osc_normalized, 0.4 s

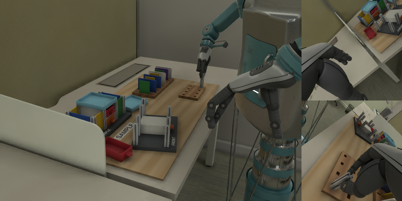R 156 -480 840, 4 7 -100, 58 81 8, 11, tips 15 28 124, 15 64 125, 7 44 74. L 329 362 1022, 0 0 -100, -87 50 0, 96, tips 15 12 123, 21 -106 124, 4 -106 125. Base. Camera 561 808 1278, -11 -91 -40, -99 11 2

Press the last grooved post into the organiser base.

[0.000, 0.000, 0.000, 0.000, 0.000, 0.000, 0.92, -0.002, 0.016, 0.000, -0.002, -0.025, 0.001, 0.000, 0.000, 0.000, 0.000, 0.000, 0.000, 0.000, 0.000, 0.000, -1.00, 0.000, 0.000, 0.000, 0.000, 0.000, 0.000, 0.000, 0.000, 0.000, 0.000, 0.000, 0.000]
